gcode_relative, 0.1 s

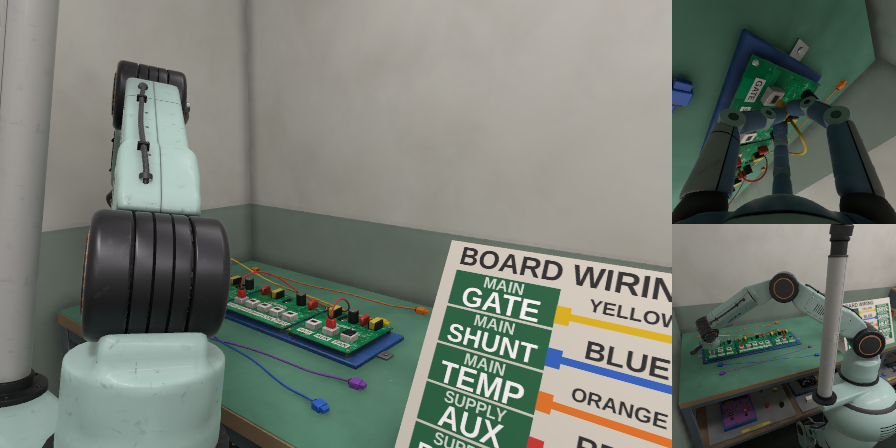R 398 562 66, 61 0 -79, 79 4 61, 7, tips 0 -6 141, 14 4 144, -14 3 144. Base. Camera -265 -402 401, 77 61 -19, 63 -78 1

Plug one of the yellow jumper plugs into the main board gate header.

G91 G1 X0.2 Y-0.9 Z-2.2 A0.0 B0.0 C0.0 S6.3
